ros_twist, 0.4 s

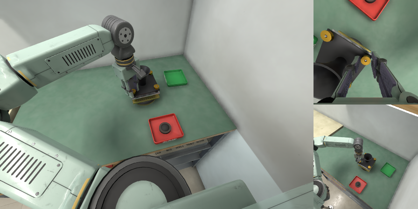R 639 -22 119, 3 -3 -100, -58 81 -4, 31. Base. Head -15 52. Camera 229 -20 520, 60 -16 -79, -26 -96 0

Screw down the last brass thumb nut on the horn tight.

twist: {linear: {x: -0.001, y: 0.000, z: 0.001}, angular: {x: -0.07, y: 0.07, z: 2.01}}
gripper: {position: 0.031}
cmd_vel: {linear: {x: 0.000, y: 0.000}, angular: {z: 0.000}}
head: {pan: 0.00, tilt: 0.00}
